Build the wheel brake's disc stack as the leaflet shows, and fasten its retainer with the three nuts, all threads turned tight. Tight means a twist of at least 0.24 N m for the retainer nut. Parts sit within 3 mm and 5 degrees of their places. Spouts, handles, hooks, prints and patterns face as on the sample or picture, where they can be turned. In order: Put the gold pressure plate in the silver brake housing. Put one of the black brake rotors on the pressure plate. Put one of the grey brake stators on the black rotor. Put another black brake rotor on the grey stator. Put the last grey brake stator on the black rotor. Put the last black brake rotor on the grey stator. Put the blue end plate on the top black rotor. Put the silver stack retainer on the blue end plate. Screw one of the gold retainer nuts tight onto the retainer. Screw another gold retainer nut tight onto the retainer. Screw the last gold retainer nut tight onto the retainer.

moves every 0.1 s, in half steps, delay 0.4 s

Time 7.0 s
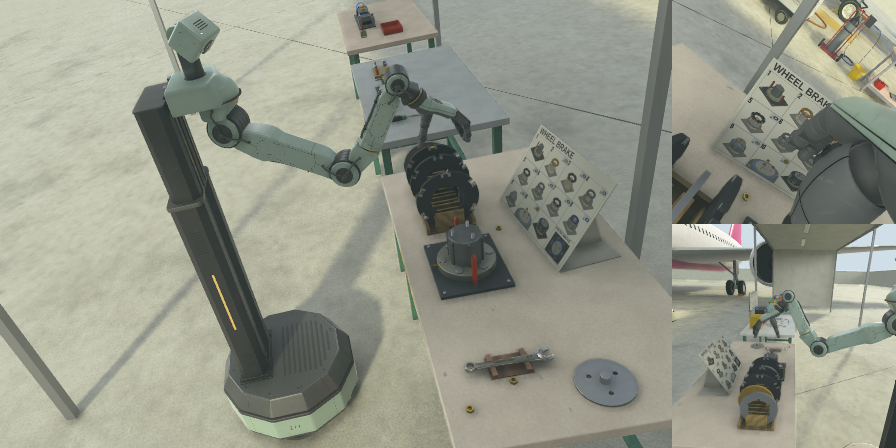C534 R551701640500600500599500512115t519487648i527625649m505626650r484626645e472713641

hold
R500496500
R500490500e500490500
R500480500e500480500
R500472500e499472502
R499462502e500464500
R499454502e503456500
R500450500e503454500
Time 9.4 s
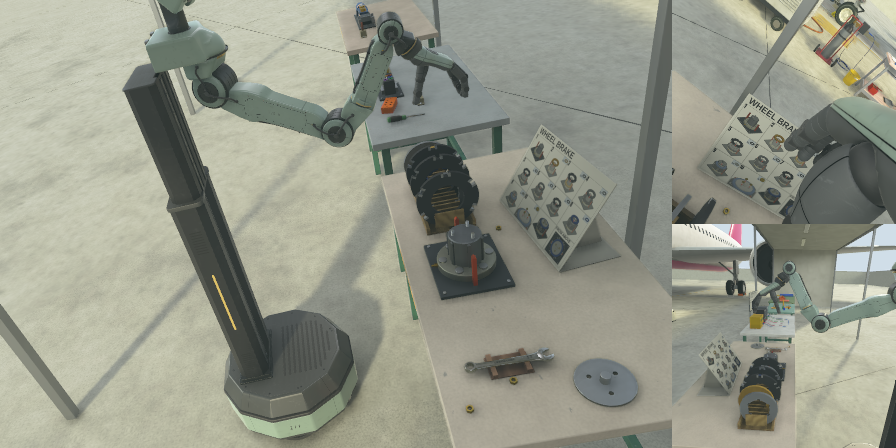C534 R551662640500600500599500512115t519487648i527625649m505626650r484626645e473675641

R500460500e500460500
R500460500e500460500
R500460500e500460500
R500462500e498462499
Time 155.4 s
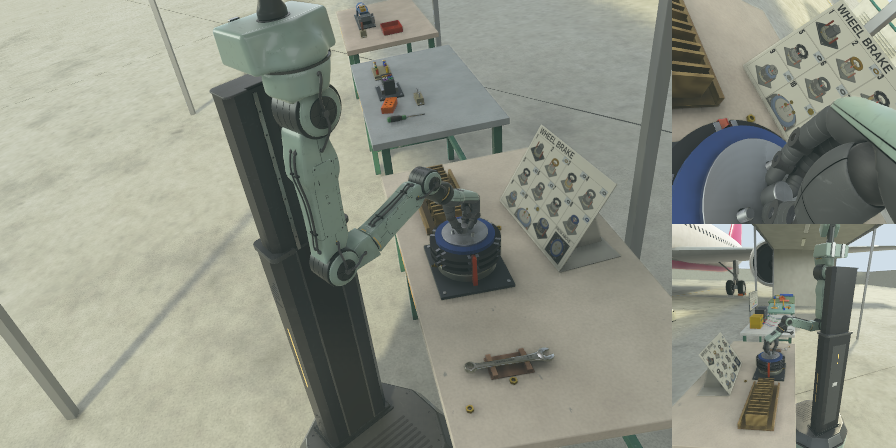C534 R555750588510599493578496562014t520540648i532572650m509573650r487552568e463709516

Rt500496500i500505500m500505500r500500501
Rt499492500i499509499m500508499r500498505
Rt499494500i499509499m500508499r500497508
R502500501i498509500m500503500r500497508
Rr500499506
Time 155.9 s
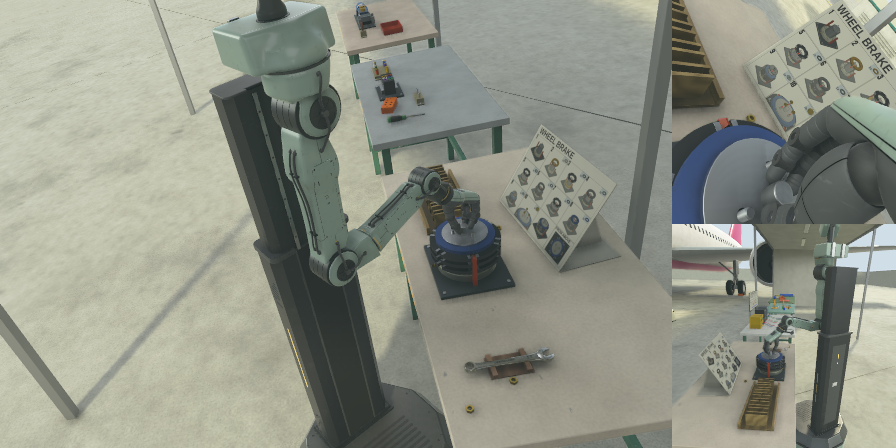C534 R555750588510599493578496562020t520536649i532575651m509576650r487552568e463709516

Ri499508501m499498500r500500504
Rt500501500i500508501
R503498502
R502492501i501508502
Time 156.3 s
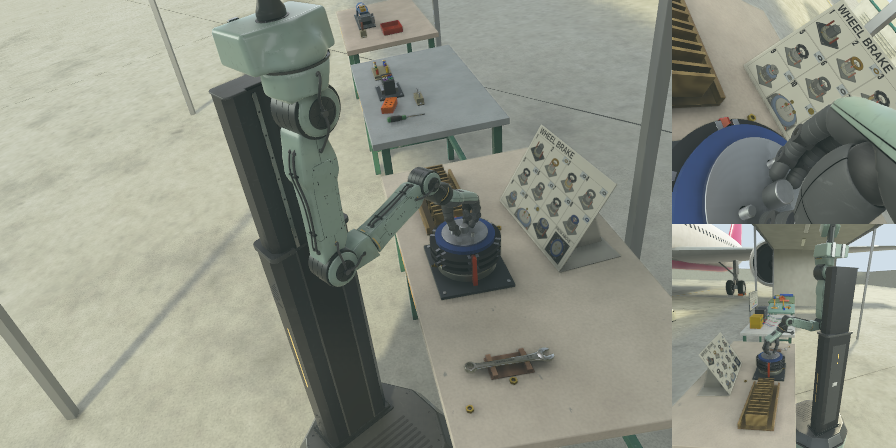C534 R554750588510599493578496563031t519531648i530579649m509583650r487549576e463709516

R503482502i502508502
R502472504i502507502
R500466503
R502470501i500497500
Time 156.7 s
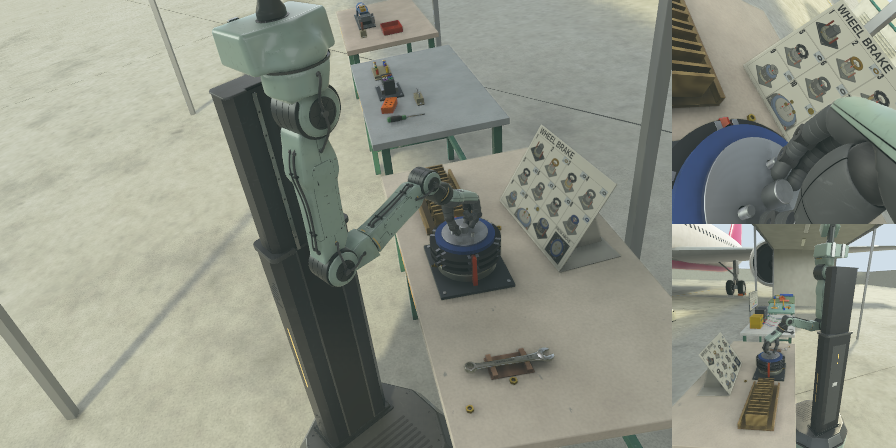C534 R554750588510599493578497563030t520531648i529581649m508581650r487549579e463709516

R500478500i500494499
R500486500
hold
hold
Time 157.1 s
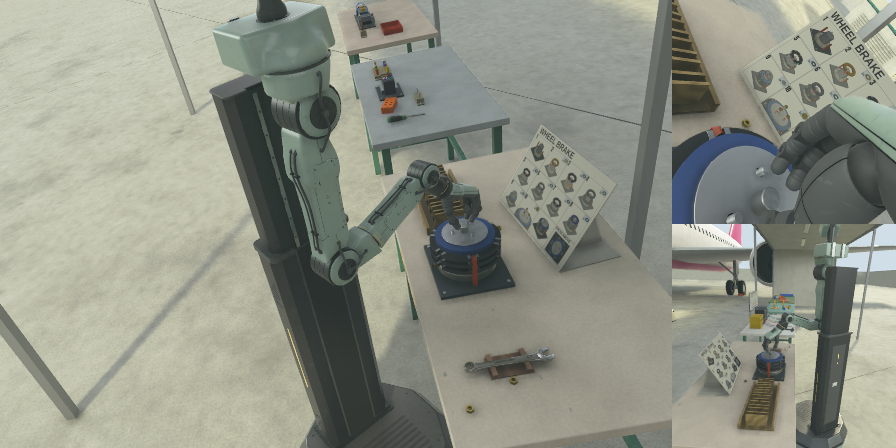C534 R555743588510599493578496563033t520532648i531587651m508581649r487549579e464710517

Ri500499500
hold
Rt500498501i500502501m500499500
Rt500489502i498513503m499491495
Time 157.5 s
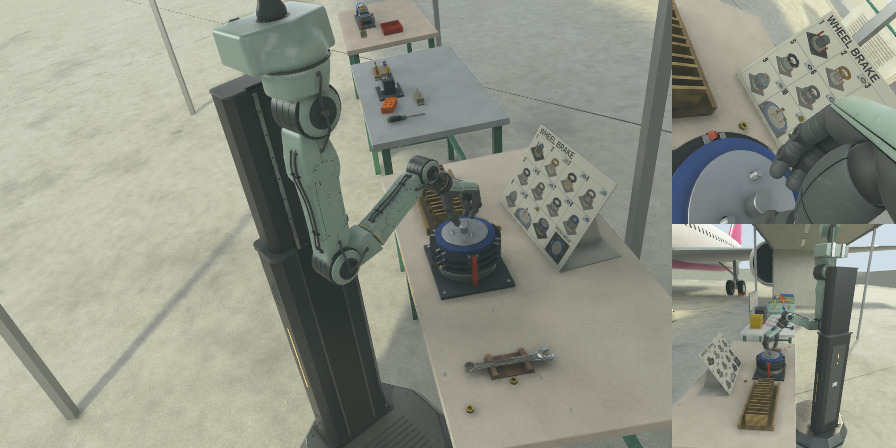C534 R555741588510599493578496563031t520532649i531581650m508581649r487549579e464710518

Rt500474502i495528502m499475473
Rt500465500i491532500m499473454
Rt500467497i493529497m502483451
Rt500479496i493518496m502496468
Rm500500485
Rm500500495
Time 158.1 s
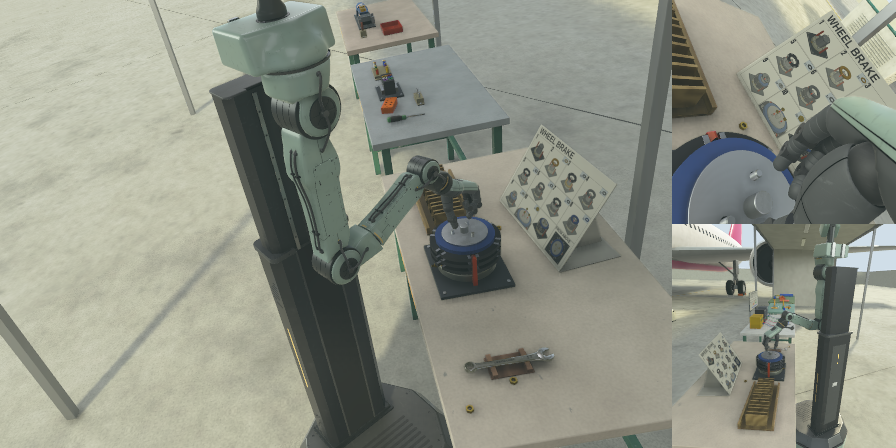C534 R555741588510599493578496562055t519508651i526607653m506557623r487549579e464710518

hold
R500500497t500506501i500498500
R500496486499502502500t500510501i500495501
R502492470498504503500t500512501i500492501
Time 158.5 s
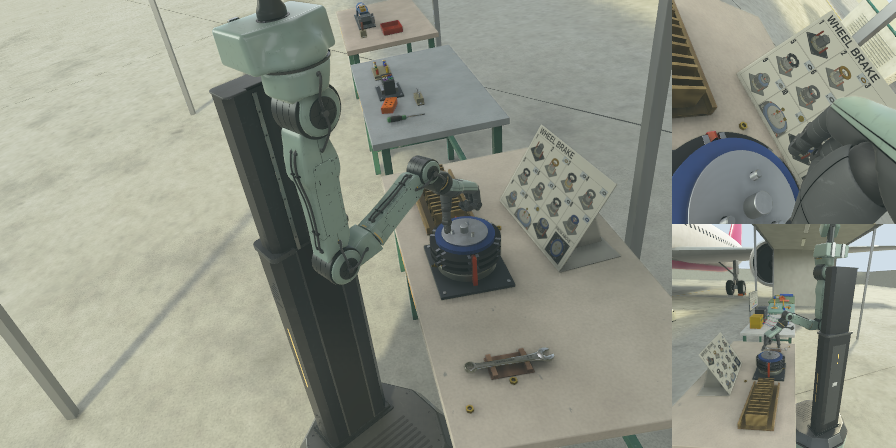C534 R555741588510599493578496562081t519488647i520624649m508553591r487549579e464710518

R506488443498508503500t500512501i500493500
R507486417497512505500t500511500i500495498
R508484403497514508500t500511500i500497498
R507486397498516506500t500510495i500496499
R509490394499516504500t501511488i500493500
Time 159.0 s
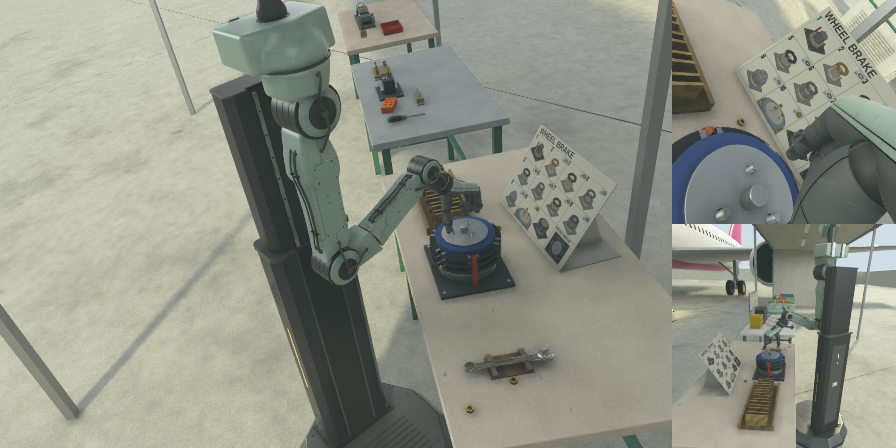C534 R555740584508599492579498561065t520499648i520613652m508553590r487549579e463709517

R509494394498514506500t502510484i500490496
R508496395499512504500t501506488i500489491
R507500397499512504500t501506491i501490486
R508506398499514502500t501507495i502491484
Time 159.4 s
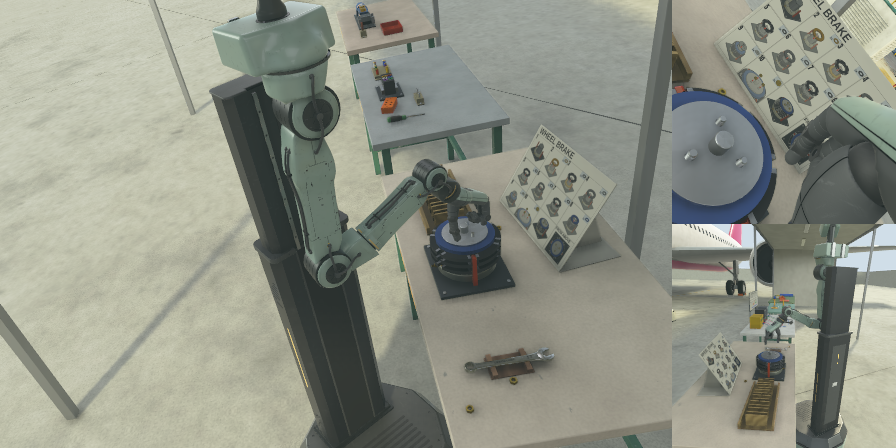C534 R556737562503600491586502552049t520512646i520608650m508553590r487549579e456709516

R508512398499514502500t501508496i502491489
R507518397500514503500t501507499i502491495
R509522396502514501500t500505500
R509530396500514500500t500501499i501496498m500500498r500500499
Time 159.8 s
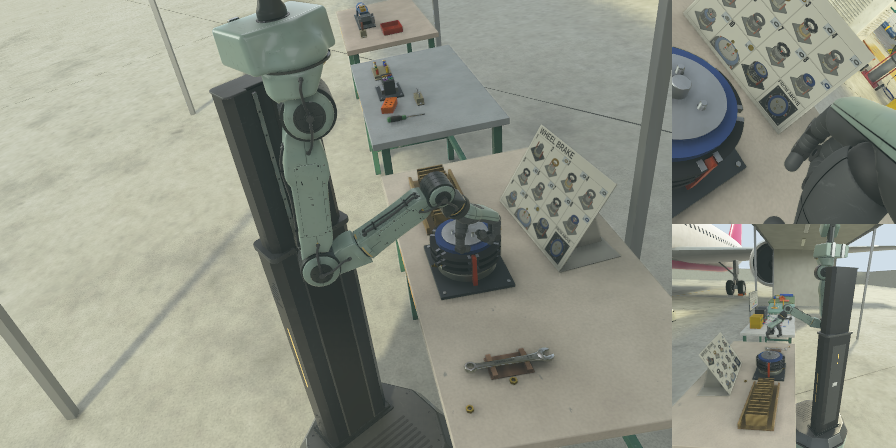C534 R557736542499600492589504545033t521521632i520595641m508553590r487549579e453709519

R508538398500516500500t499493500i500499500m500500499r500499501
R506546404502516501500t500496500i500497500
R506554409503516500500t500501500m500500501
R506562411501516498500
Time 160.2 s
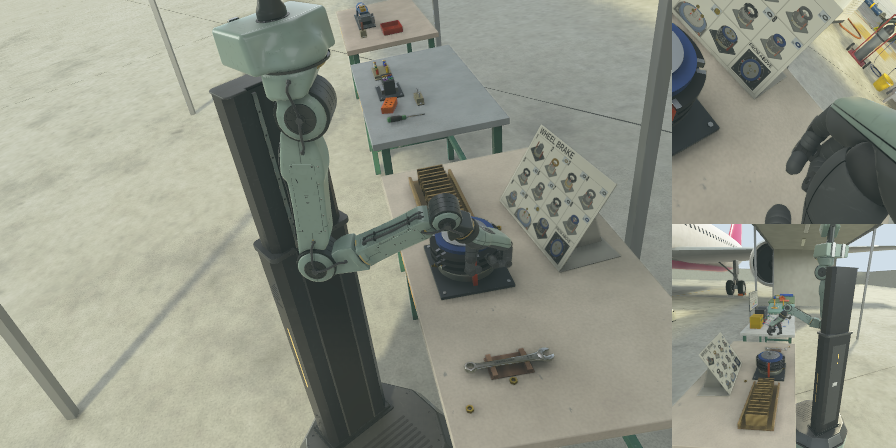C534 R559741517498600495594504534018t522530629i523583631m508553590r487549579e455709524

R507568417500516497500t500505500
R506576426500516497500t500502500i500498500
R504582432500516497500t501509498i502491497m500500497r500501497
R504586439500514497500t500501500i500499500m500500501r500501500
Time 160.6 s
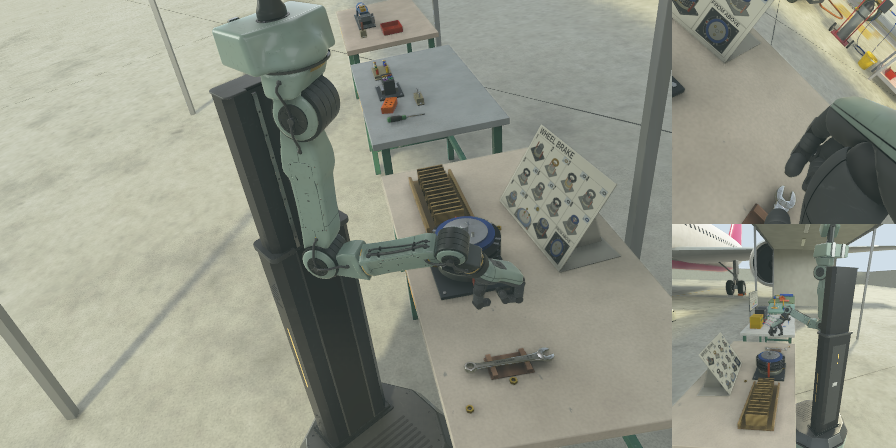C534 R560751496497600498597503522019t522528629i523580630m508553589r487548580e460709525

R504586449500514497500i500502501m500500501
R502570462500512497500t500498501i499505502
R502548477
R501526488498504499500
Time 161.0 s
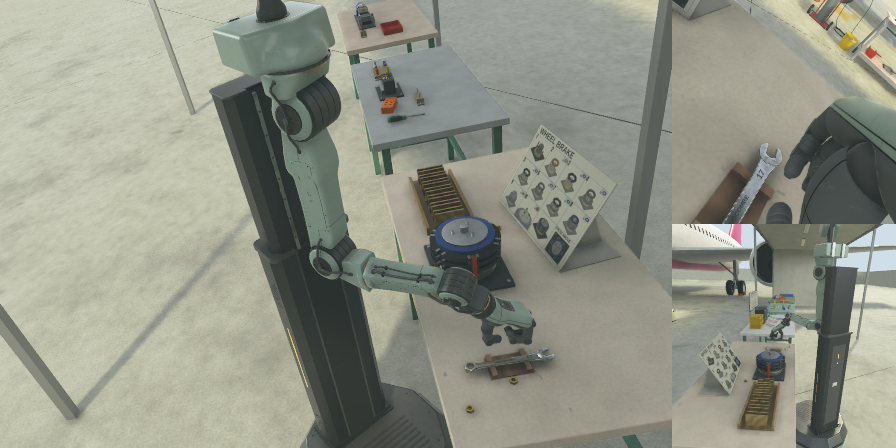C534 R561768480499600500599502511010t523534628i524575629m508553588r487548579e464710523

hold
hold
hold
R502510501
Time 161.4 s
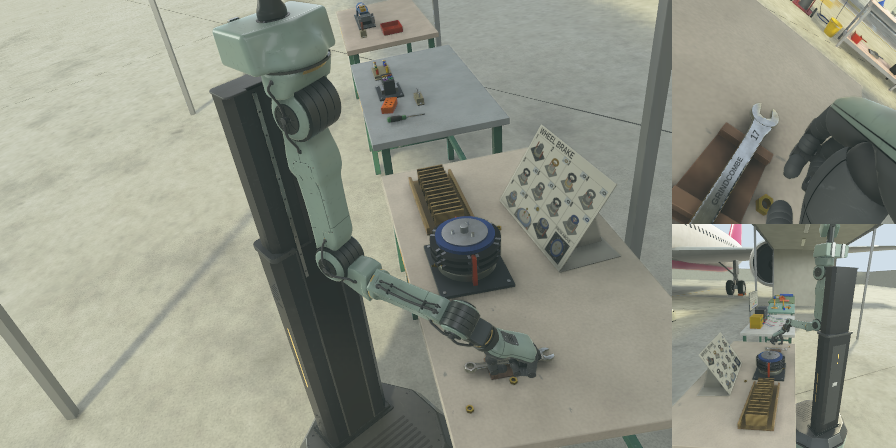C534 R562782473500600501600500505014t523533629i523579631m508553590r487549580e467710521

R502520501
R503528500
R500530500
R500526500
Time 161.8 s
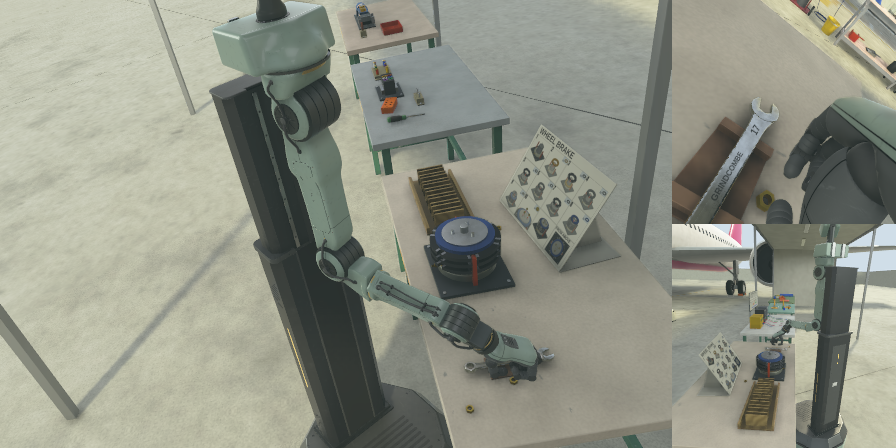C534 R562782473500600500600500503013t523533629i523579631m508553590r487549580e467710521

R500520500
R500512500
R500508500
hold
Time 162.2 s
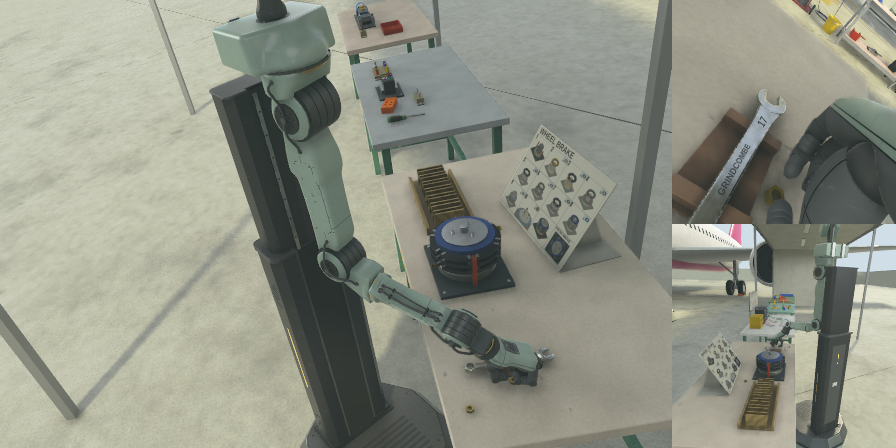C534 R562788473500600500600500504013t523533629i523579631m508553590r487549580e468710520

hold
Rt500502500i500499500
Rt499505500i500495500
hold
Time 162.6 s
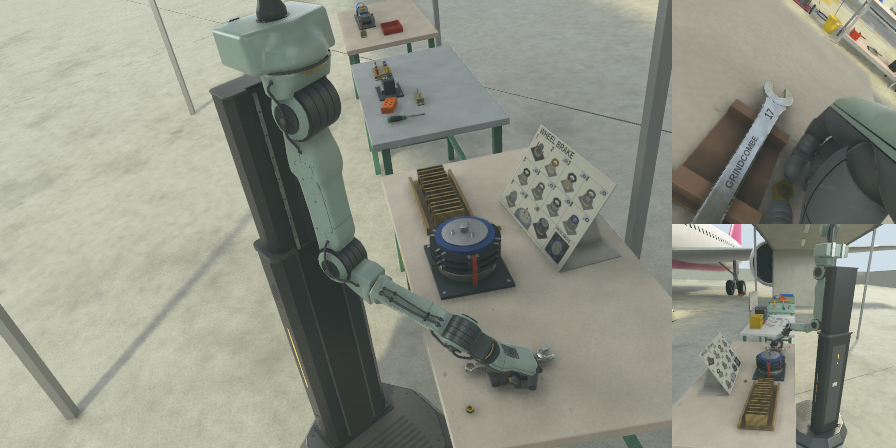C534 R562791473500600500600500504013t523533629i523579630m508553590r487549580e469710519

Rt500503500
Rt500502500i500496501
Ri500496501
Rt500502500i500496501
Rt500498500i500499500
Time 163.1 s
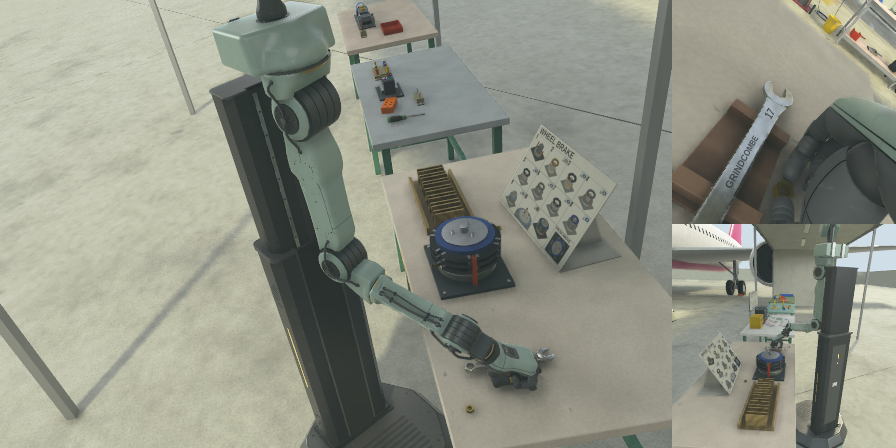C534 R562791473500600500600500504007t522538629i524575630m508553590r487549580e469710520

Rt501501498i501498498m500500498r500500498
Rt501505497i501495497m500499496r500500496
Rt501506497
Rt501507498i501494498m500500496r500500496
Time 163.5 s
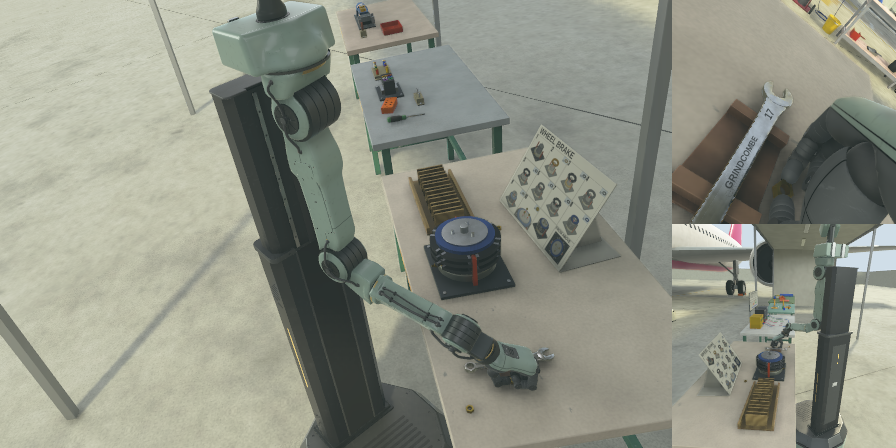C534 R562791473500600500600500503005t522538629i524572631m508553590r487549580e469710520

Rm500500496r500500497
R500498500i501494498m500500496r500500497
R500494500m500500496r500500497
R500484503t500507498i501493497m500500496r500501497
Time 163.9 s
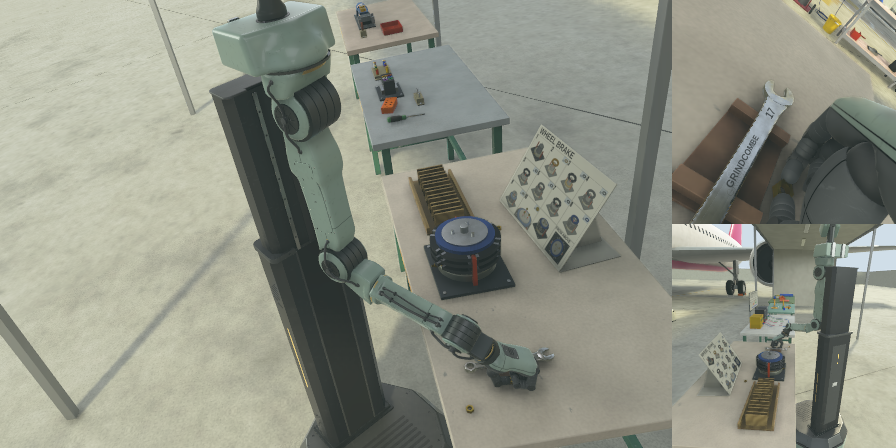C534 R562791473500600500600500504003t523539628i524571630m508552586r487549576e469710520

R500472507500496500500
R497452518500490500500m500500496r500501497
R495432531500484500500
R493420544500478500500i501492496m500501498r500501497
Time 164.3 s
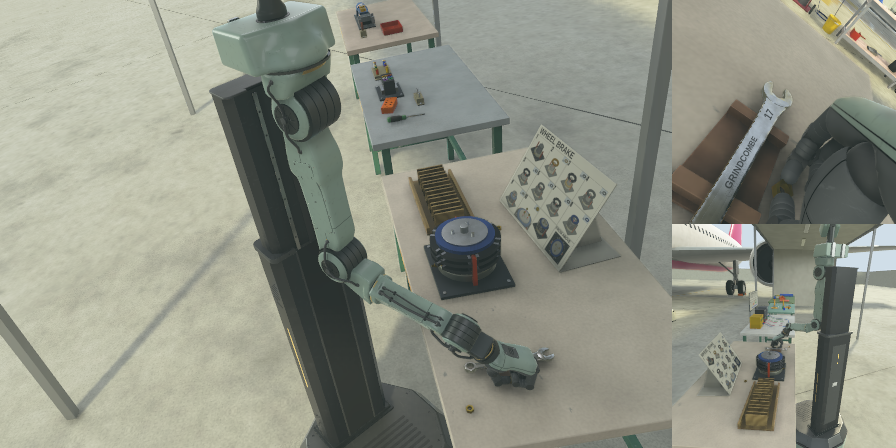C534 R562789473500600500600500504003t523540628i524571630m508552580r487549572e468710520

R492412553502474501500
R491414562502472501500m500502499r499501499
R492416567502470501500
R490424576502468501500
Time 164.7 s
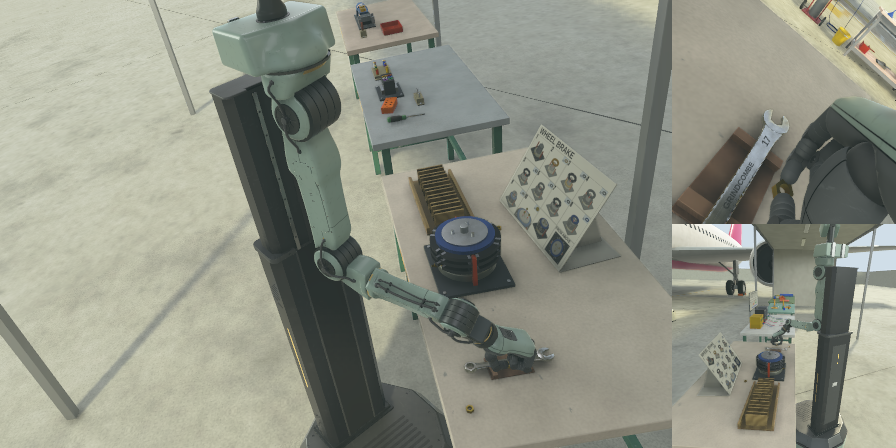C534 R561775479500600499599500515003t522540628i524571631m508552577r487550569e464710523

R490430584502468501500
R489438588503468500500
R487444591504468501500
R486452596503468502500
